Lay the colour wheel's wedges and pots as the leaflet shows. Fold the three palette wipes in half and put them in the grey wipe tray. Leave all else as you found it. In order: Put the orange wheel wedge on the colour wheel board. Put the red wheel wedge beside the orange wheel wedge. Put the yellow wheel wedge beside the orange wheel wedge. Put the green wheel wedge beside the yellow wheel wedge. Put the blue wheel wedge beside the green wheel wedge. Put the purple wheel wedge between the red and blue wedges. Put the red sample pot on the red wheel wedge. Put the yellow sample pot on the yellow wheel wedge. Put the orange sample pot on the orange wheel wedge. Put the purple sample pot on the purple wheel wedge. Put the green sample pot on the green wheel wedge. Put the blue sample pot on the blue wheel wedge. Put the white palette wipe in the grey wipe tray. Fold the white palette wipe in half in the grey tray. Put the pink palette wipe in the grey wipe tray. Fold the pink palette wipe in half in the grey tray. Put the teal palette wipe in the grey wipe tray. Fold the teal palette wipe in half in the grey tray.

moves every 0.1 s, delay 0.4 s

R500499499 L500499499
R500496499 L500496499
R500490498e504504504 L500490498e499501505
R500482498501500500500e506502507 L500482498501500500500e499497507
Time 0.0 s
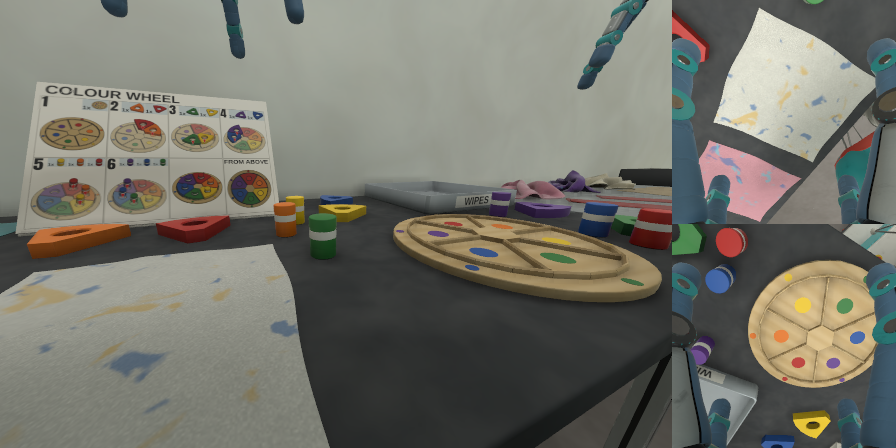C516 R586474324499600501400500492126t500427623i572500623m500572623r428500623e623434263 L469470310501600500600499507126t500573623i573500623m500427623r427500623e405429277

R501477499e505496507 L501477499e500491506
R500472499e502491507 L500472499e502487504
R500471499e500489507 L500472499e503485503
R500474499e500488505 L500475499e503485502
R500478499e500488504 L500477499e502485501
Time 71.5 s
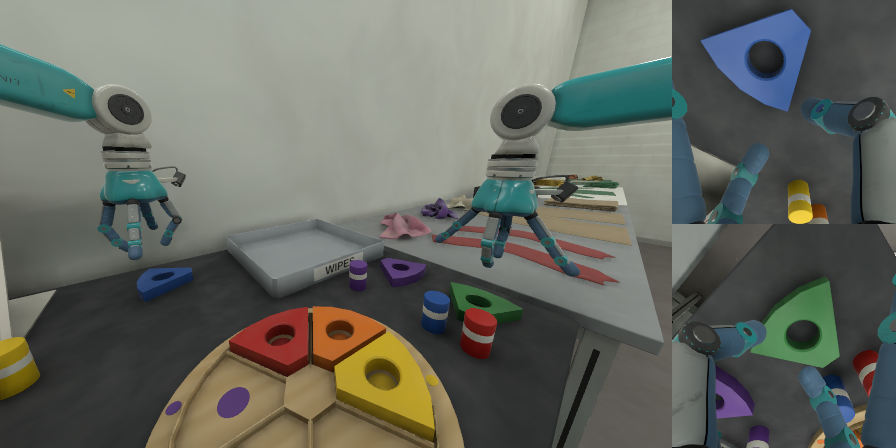C516 R561541339500600500426500433036t500475623i590500614m500525623r410500614e614480289 L407539347500600500583500555036t500524623i592500612m500475623r406500610e384471280

R500505499i503500497r497500497 L500512500
R500504499i503500497r497500497 L500507499
Ri503500497r497500497 L500502499
Ri502500498r498500498 L500500499
hold
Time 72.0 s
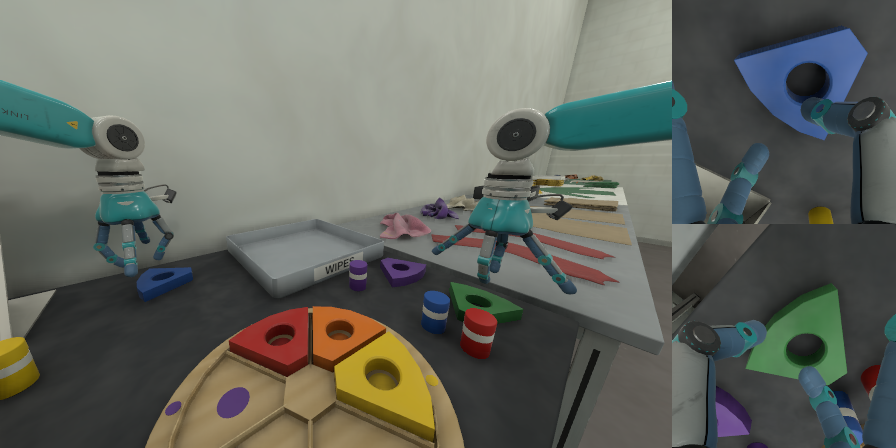C516 R561547339500600500426500433036t500475623i593500611m500525623r407500611e613483289 L402548350500600500582500557036t500524623i592500612m500475623r406500610e385476281

hold
Ri502500498r498500498
Ri504500496r496500496
R500497499
R500497498
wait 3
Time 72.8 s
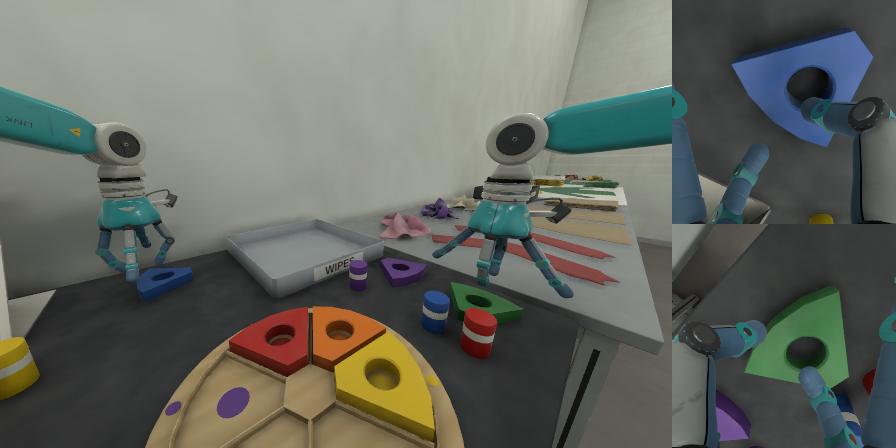C516 R561548339500600500426500433036t500475623i591500613m500525623r409500613e613484289 L402550350500600500582500557036t500524623i592500612m500475623r406500610e386478281

R500502500 L500502498
R500507500 L500506498
R499510500 L499509497
R499511501 L500510497
R499511501 L500510497
R500511500 L500510498
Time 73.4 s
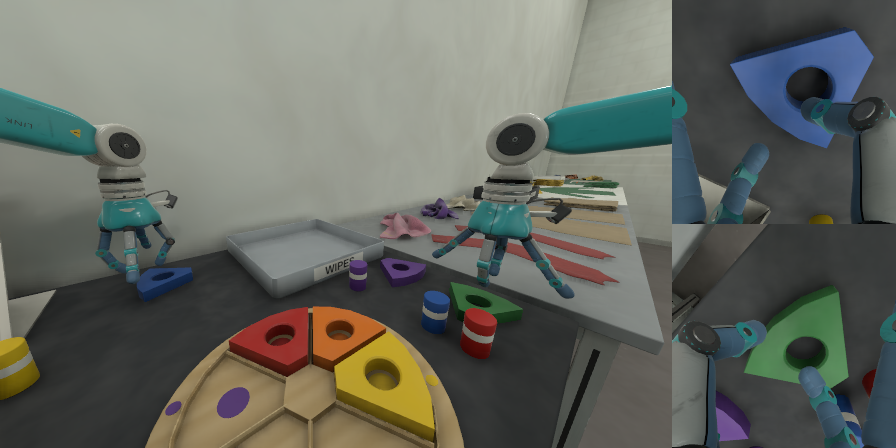C516 R561548339500600500426500433036t500475623i592500612m500525623r408500612e613484289 L402551349500600500582500557036t500524623i592500612m500475623r406500610e386478281

R500510499 L500509499
R500509499 L500508499
R500507500 L500506499
R500505500 L500504499
hold
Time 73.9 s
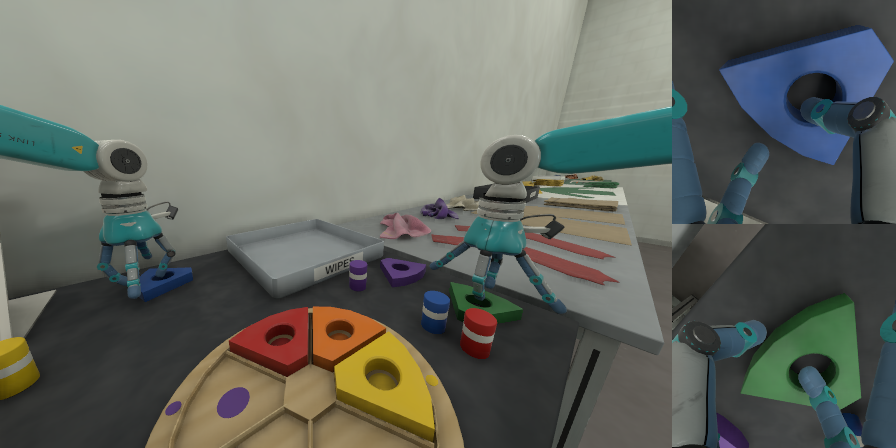C516 R561555339500600500426500433036t500475623i592500612m500525623r408500612e612487289 L402557349500600500582500557036t500524623i592500612m500475623r406500610e386481281

hold
hold
hold
Rt500504500m500496500 Lt500497500m500503500
Rt500511500m500489500 Lt500489500m500511500
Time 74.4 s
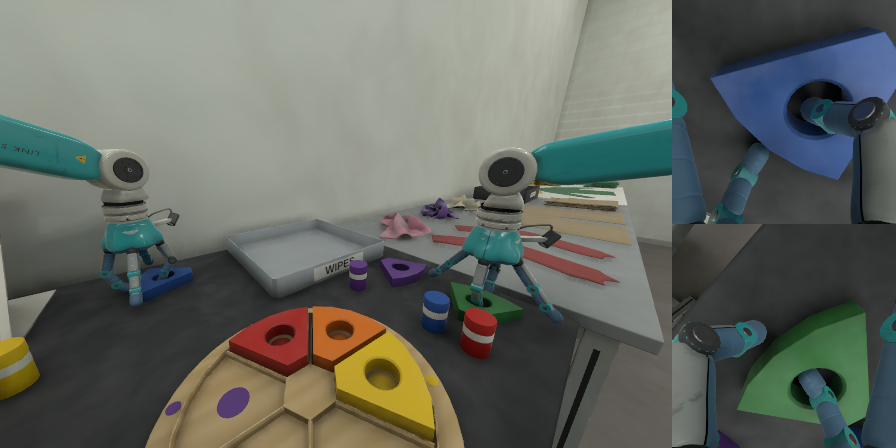C516 R560558339500600500426500433036t500475623i592500612m500525623r408500612e612490290 L402560349500600500582500557036t500524623i592500612m500475623r406500610e386483281

Rt500504499m500495498 Lt500498500i503500497m500505499r499500499
Rt500502500m500498500 Lt500499500i504500496m500502500r498500498
Rt500501500m500499500 Lt500496500m500505500
R500499499t500505499i504500497m500494499r496500497 Lt500496501m500503501
Rt500509497i501500499m500488496r499500499 Lt500496500m500504500
Rt500502500i504500496m500498500r496500496 Lt500500499m500503498
Rt500502499i502500498m500497498r498500498 L500499500t500496497i502500498m500508496r499500499
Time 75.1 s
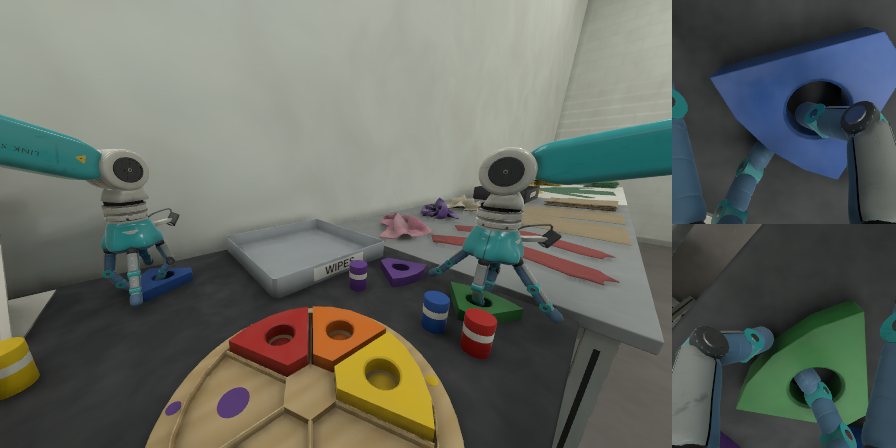C516 R560558339500600500426500433025t500481623i592500612m500519622r408500612e612489290 L402560349500600500582500557026t500520623i592500612m500481623r406500611e386483281

Rt500505497i498500502m500492496r502500502 Lt500493496i499500500m500512494r502500502
Rt500508496i495500504m500488494r505500504 Lt500492496i497500503r505500504
Lt500492496i496500503m500511495r506500505
Ri495500504r505500504 Li497500502r506500504
Ri494500504r506500504 Li497500502r505500503
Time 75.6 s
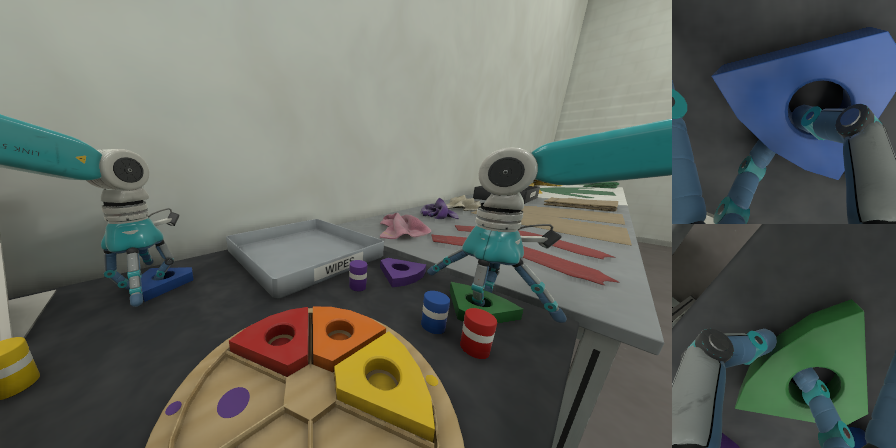C516 R560558339500600500426500433019t500484623i595500609m500516623r405500609e612490290 L402560349500600500582500557019t500516622i592500612m500484622r406500611e386483281

Li496500502r504500503
Ri494500504r506500504 Li496500503r505500503
Ri494500503r506500503 Li496500503r505500503
Ri494500503r506500503 Li496500502r502500501
Li499500500r502500501
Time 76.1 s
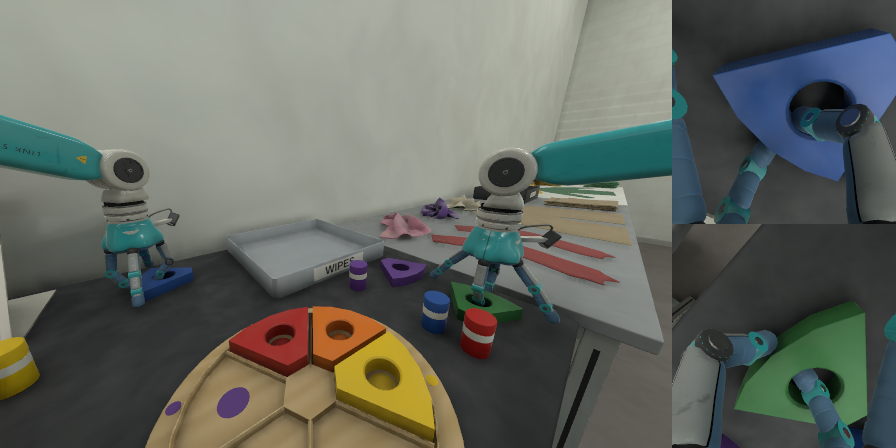C516 R560558339500600500426500433018t500484622i586500616m500515622r414500616e612490290 L402560349500600500582500557018t500516622i586500617m500485622r414500617e386483281

R500498499i495500503r505500503 Li501500499r502500501
R500496499 Li499500501
R500494499 Li496500502r503500501
R500491499 Li497500501
R500488499 Li501500499r502500501
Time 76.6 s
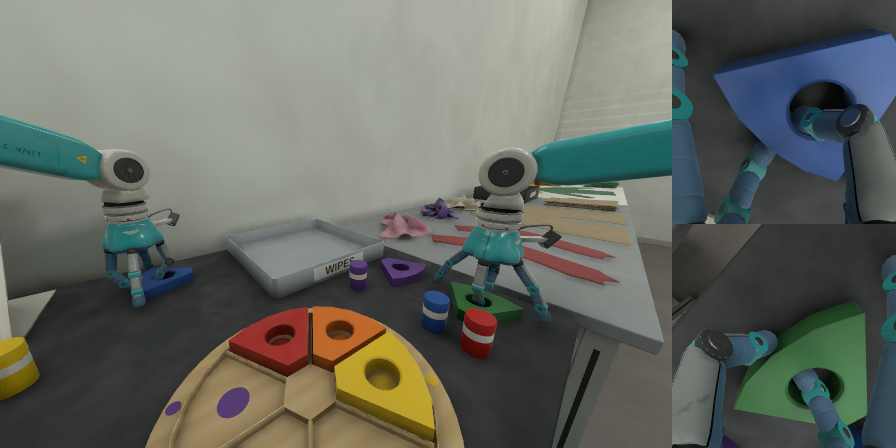C516 R560558339500600500426500433018t500484622i580500620m500515622r420500620e612490290 L402560349500600500582500557018t500516622i581500620m500485622r419500619e386483281

R500485500 Li499500500r503500501
R500483500 Li497500501
R500482499
R500481499
R500481499
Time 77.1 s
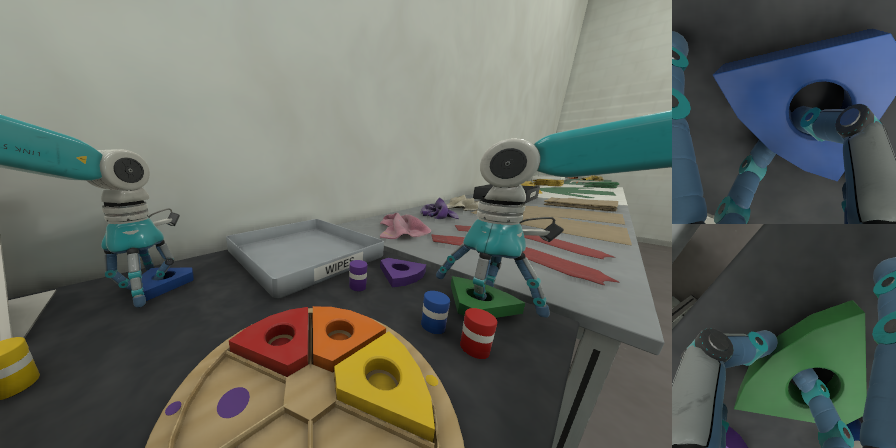C516 R560555339500600500426500433018t500484622i576500622m500516622r424500622e612488289 L402560349500600500582500557018t500516622i580500620m500485622r422500621e386483281

R500481499
R499481498
R498482496500501500500
R495484493500504501500
R491486490500508501500
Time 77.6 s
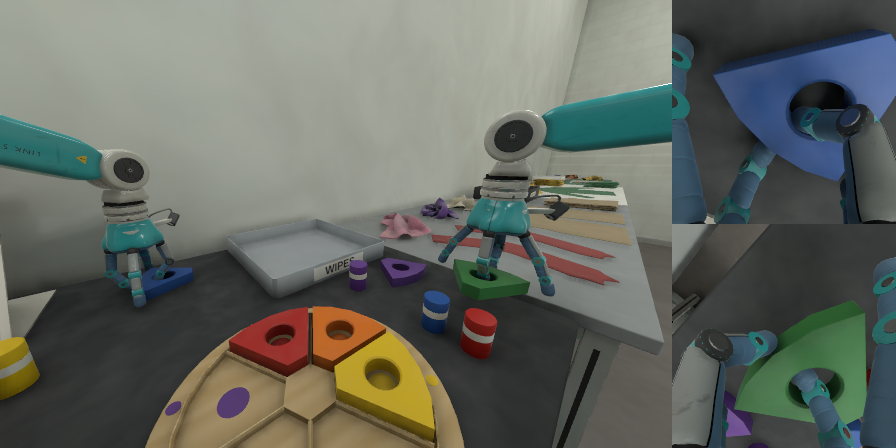C516 R560546339500600500426500433018t500484622i576500622m500516622r424500622e613484289 L402560349500600500582500557018t500516622i576500621m500485622r425500622e386483281

R487491485500512500500e499493501
R485496481500514500500
R483498480500514500500
R483498479500515500500
R482498479500515500500
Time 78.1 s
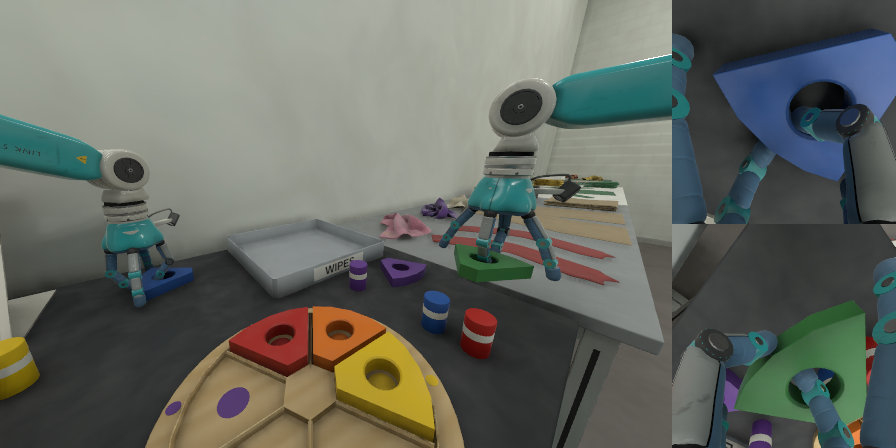C516 R557538335499600500419500441018t500484622i576500622m500516622r424500622e613479289 L402560349500600500582500557018t500516622i576500621m500485622r425500622e386483281

R482498479500515500500
R483499480500514500500
R483499480500515500500
R483498479499515500500
R482498479499515500500
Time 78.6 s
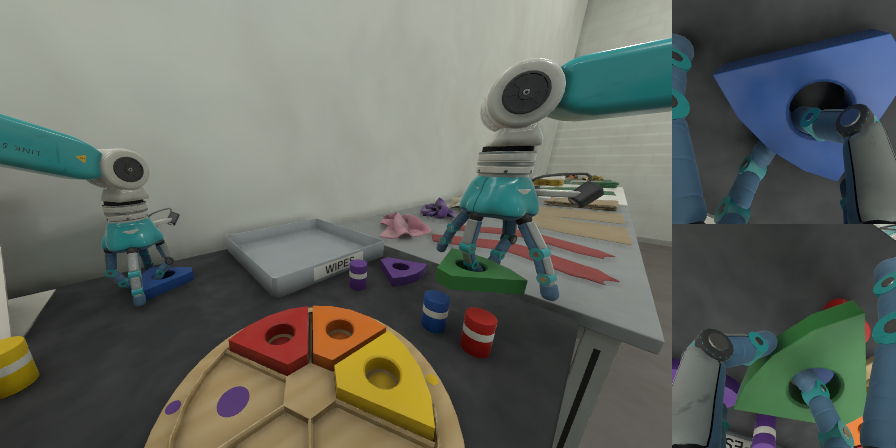C516 R548537325500600500407500463018t500484622i576500622m500516622r424500622e613479290 L402559349500600500582500557018t500516622i576500621m500485622r425500622e386483281

R482498479500515500500
R483498479500514500500
R483498480500514501500
R483499480500515501500
R482499479500515500500
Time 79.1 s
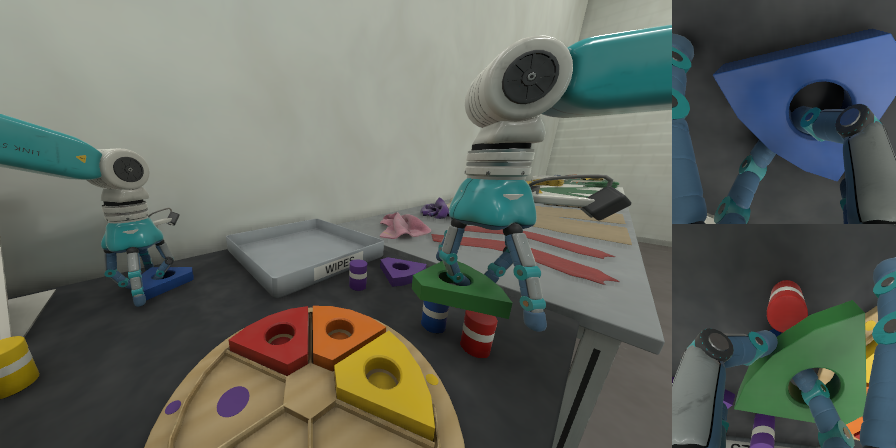C516 R539537314500600500401500490018t500484622i576500622m500516622r424500622e609480292 L402559349500600500582500557018t500516622i576500621m500485622r425500622e386483281

R482498479500515500500
R482498479500515500500
R483498480500515500500
R483499479500515500500
R483499479500515500500
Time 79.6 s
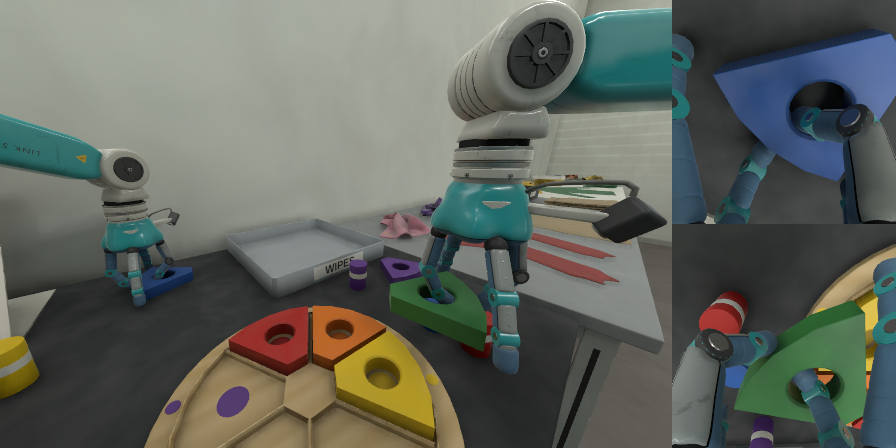C516 R530537304500600500401500517018t500484622i576500622m500516622r424500622e603482296 L402559349500600500582500557018t500516622i576500621m500485622r425500622e386483281

R483498479500515500500e481500507
R482498480500515501500
R482498480500515501500
R483499479499515500500
R483498479500514500500
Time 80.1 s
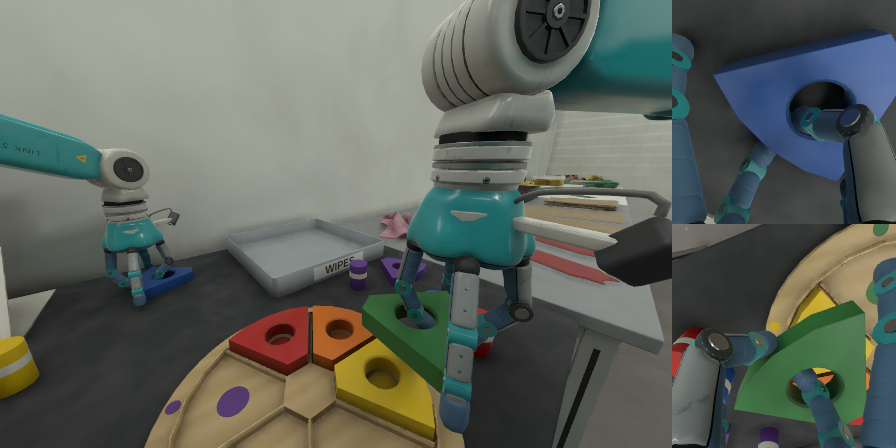C516 R521538293500600500410500543018t500484622i576500622m500516622r424500622e594484299 L402559349500600500582500557018t500516622i576500621m500485622r425500622e386483281

R483499479500514500500
R484500481500515500500
R486503483500515500500
R489507487500510500500 L500498499
R492511491500505501500
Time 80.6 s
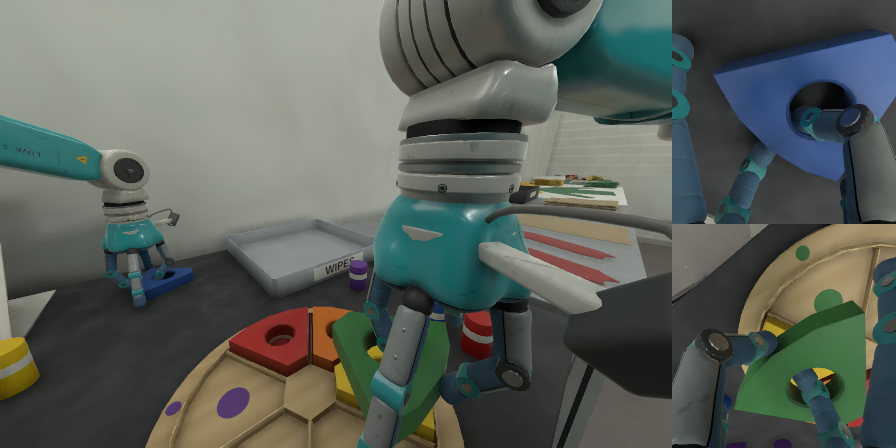C516 R510538281500600500427500568018t500484622i576500622m500516622r424500622e580485303 L402560349500600500582500557018t500516622i576500621m500485622r425500622e386483281

R496514495
R499514497
R500512498500500500500
R500510499
R500507499
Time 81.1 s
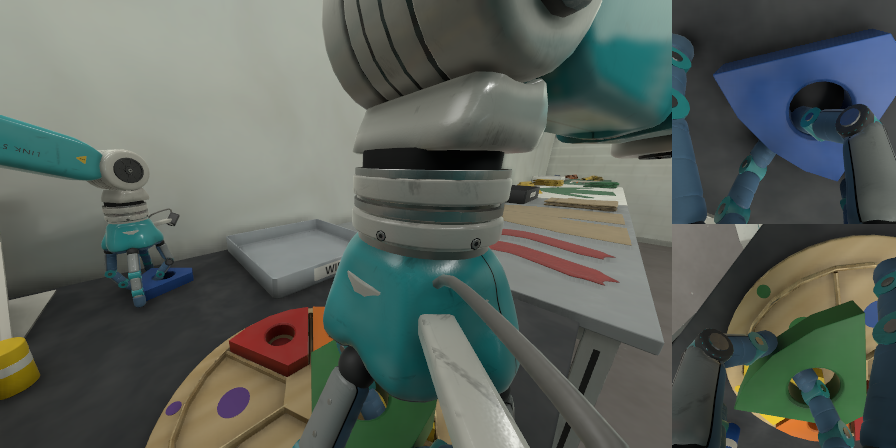C516 R505543275499600500438500579018t500484622i576500622m500516622r424500622e573490303 L402560349500600500582500557018t500516622i576500621m500485622r425500622e386483281

R500504499
hold
hold
hold
R500500499
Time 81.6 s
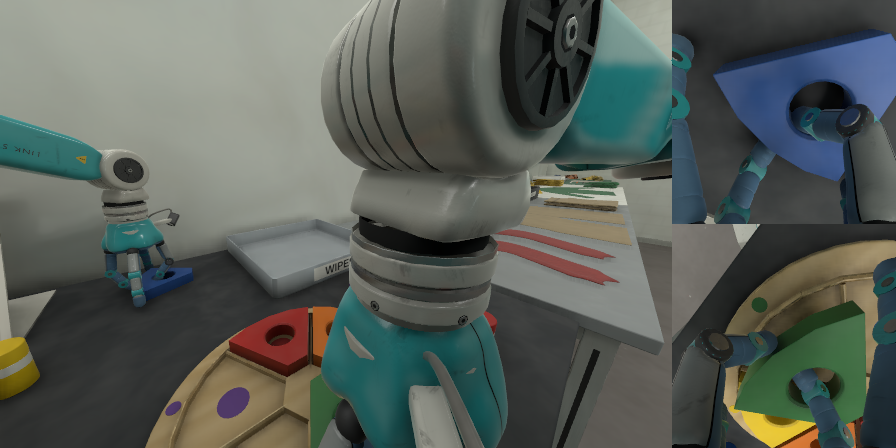C516 R505548275499600499438500579018t500484622i576500622m500516622r424500622e573493303 L402560349500600500582500557018t500516622i576500621m500485622r425500622e386483281

R501501499
R501503499
R501504499
R500504499501500500500
R500504498
R501504498
R501504498500500501500
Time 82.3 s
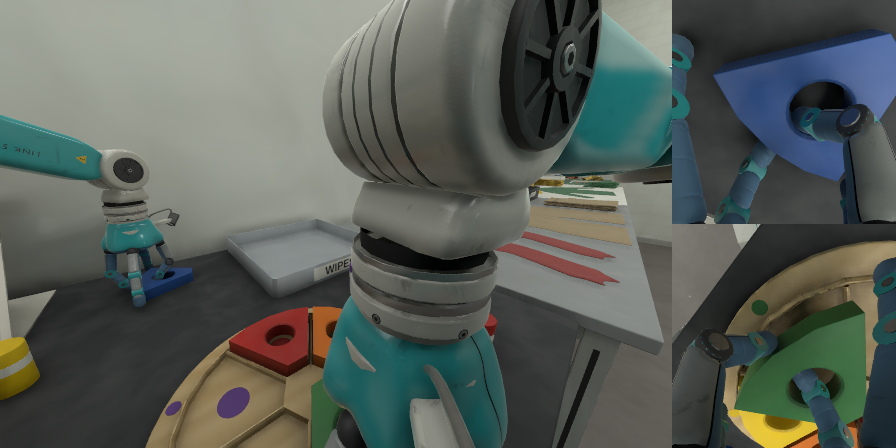C516 R505550275499600499438500579018t500484622i576500622m500516622r424500622e573494303 L402560349500600500582500557018t500516622i576500621m500485622r425500622e386483281

R501503499
R500503499
R500503499
R500503499
R500502499501500500500
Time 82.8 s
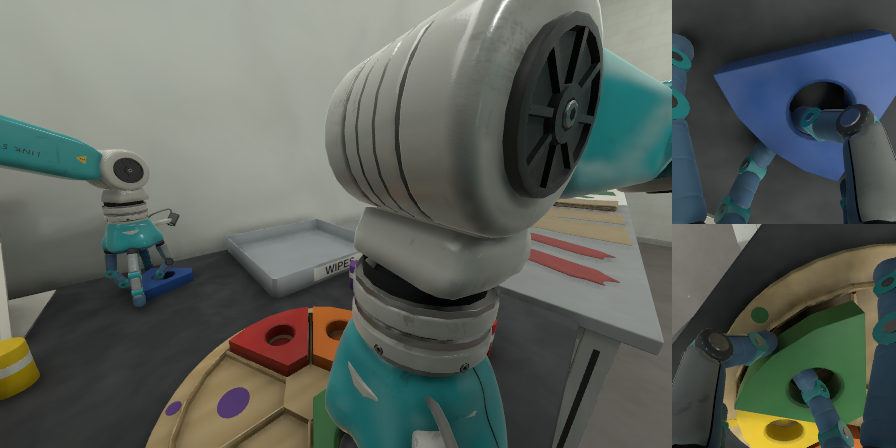C516 R506553274499600500438499579018t500484622i576500622m500516622r424500622e573496302 L402560349500600500582500557018t500516622i576500621m500485622r425500622e386483281

R500502499
R500502499
R500503499
R500498499
hold
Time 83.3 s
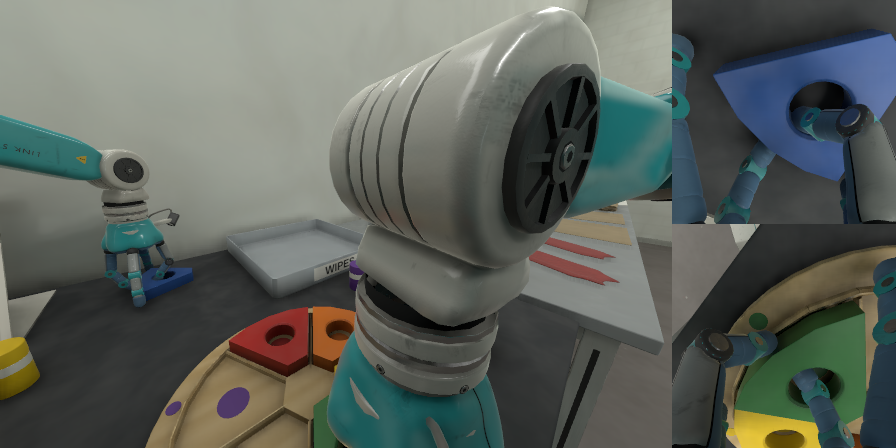C516 R506555274499600500438499579018t500484622i576500622m500516622r424500622e573497302 L402560349500600500582500557018t500516622i576500621m500485622r425500622e386483281

hold
hold
hold
hold
Rt500504499m500494498
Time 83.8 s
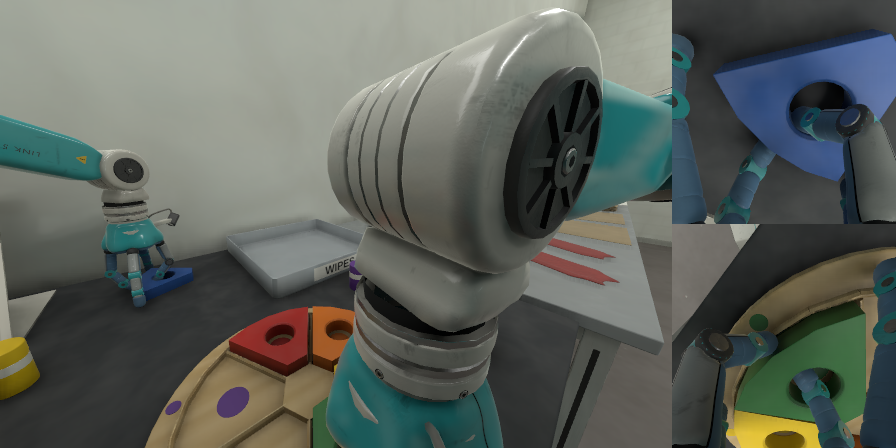C516 R506555274499600501438499579018t500485622i576500622m500516622r424500622e573498302 L402560349500600500582500557018t500516622i576500621m500485622r425500622e386483281

Rt500501500m500499500
Rt500498500m500501500
R500499500t500497499m500502499
Rt500496499m500504499
Rt500494500i506500497m500507500r494500497
Rt500494501i511500494r489500494
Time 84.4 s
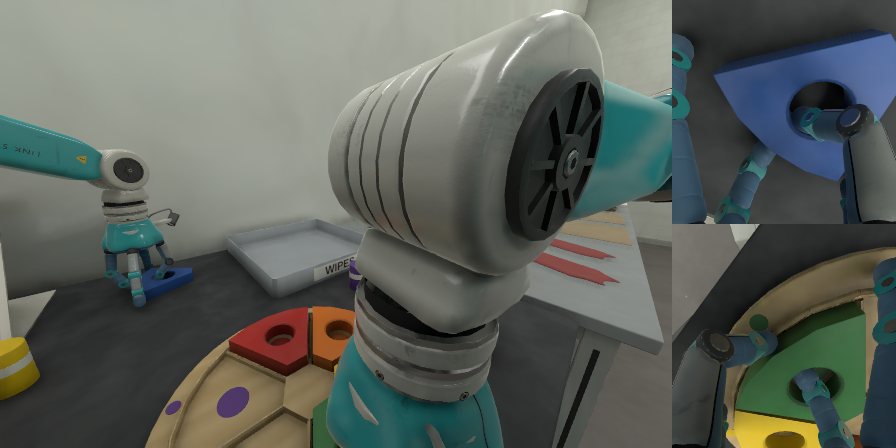C516 R506555274499600501438499579019t500484623i576500622m500517623r424500622e573498302 L402560349500600500582500557018t500516622i576500621m500485622r425500622e386483281

Ri514500491r486500491
Rt500497501i512500492r488500492
Ri510500493m500501500r490500493
Ri507500494r493500494
Ri504500496m500501500r496500496
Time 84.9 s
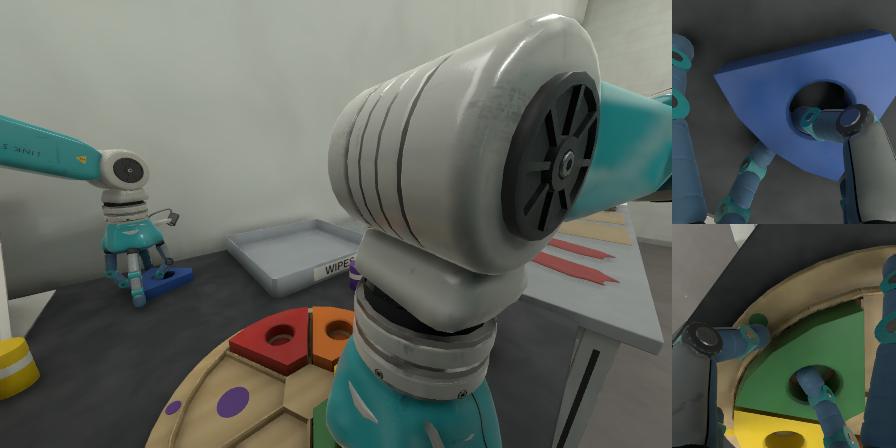C516 R505555274499600501438499579033t500477622i583500619m500523623r417500619e573498302 L402560349500600500582500557018t500516622i576500621m500485622r425500622e386483281

Ri503500497r497500497
Ri502500498r498500498
Ri502500498r498500498
R500497499
R501494499i504500496r496500496 L500496499
R501489499 L500494499
R500485499 L500491499
R499480499 L500489499
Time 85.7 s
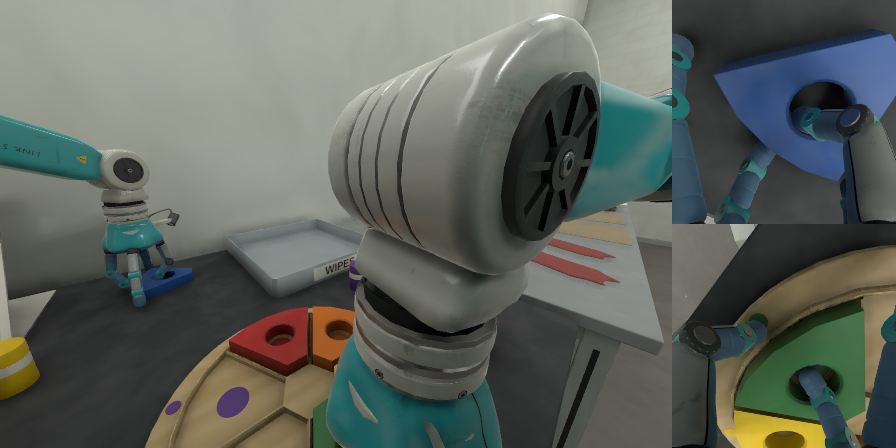C516 R506555274499600501438499579037t500475623i592500612m500525623r408500612e573497302 L402560349500600500582500557018t500516622i576500621m500485622r425500622e386483281

R500475499 L500487499
R501472501 L500486499
R502472505 L500485499
R503477508500495500500 L500485499
R504485510500488500500 L501485499
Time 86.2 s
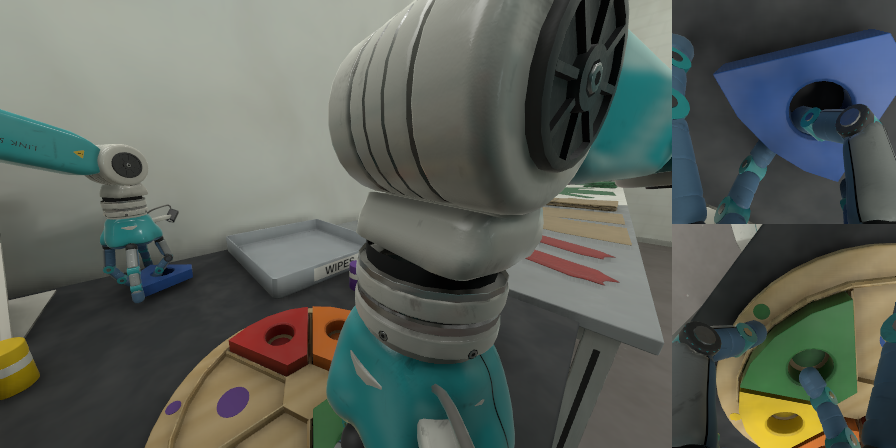C516 R506549274499600501438498579037t500475623i592500612m500525623r408500612e573494303 L402557349500600500582500557018t500516622i576500621m500485622r425500622e386482281

R505492512500483500500 L502486498
R506496514500481500500 L503487496
R506497516500480500500 L507488491500499500500
R506498517500480499500 L512489486500497500500
R507499518501480500500 L516492482500496500500
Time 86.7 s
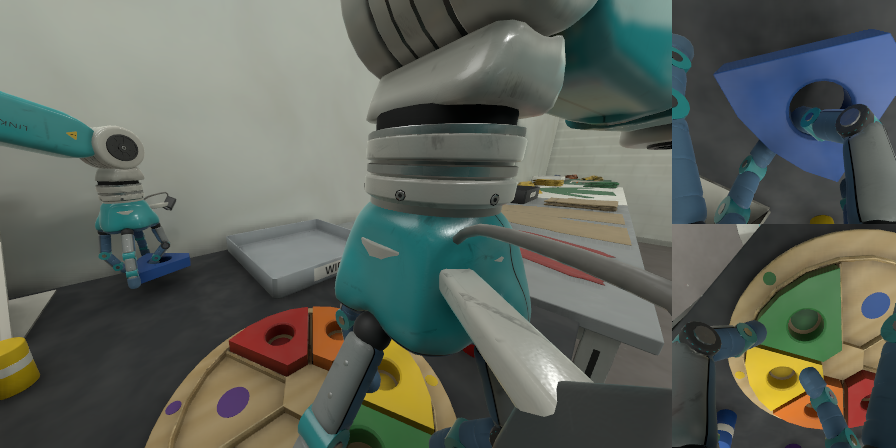C516 R507537278498600501432498573037t500475623i592500612m500525623r408500612e575486304 L402550349500600500582500557018t500516622i576500621m500485622r425500622e385478280

R507499518501481500500 L518496480500495500500
R507499517500481500500 L518498480499495500500
R507498517500480500500 L518499481499496500500
R507499517500480500500 L518499480500496500500
R507499517500481500500 L519498480500496500500
